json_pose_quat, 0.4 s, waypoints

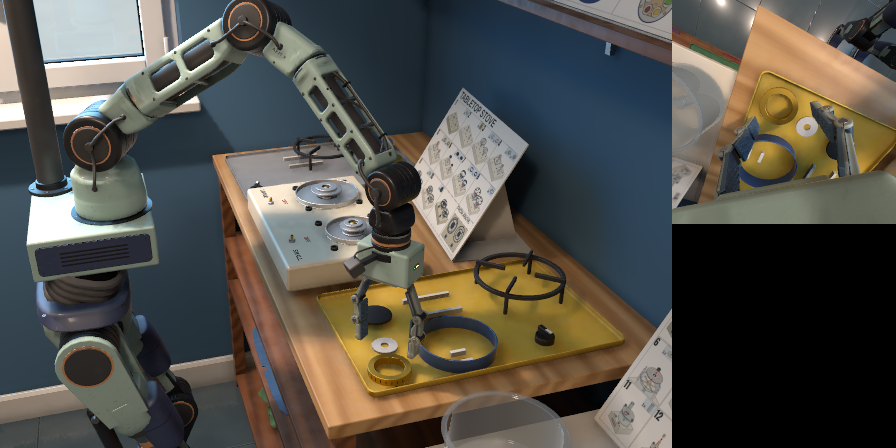R 451 -367 901, -2 -1 -100, -64 77 0, 90. Base. Camera 47 -1409 1667, 26 86 -44, 96 -29 -1
{"arm": {"position": [0.451, -0.367, 0.901], "rotation": [0.011, 0.339, -0.941, 0.003], "gripper": 0.090}, "base": [0.000, 0.000, 0.000]}

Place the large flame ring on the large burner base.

{"arm": {"position": [0.450, -0.376, 0.890], "rotation": [-0.001, 0.319, -0.948, 0.002]}}
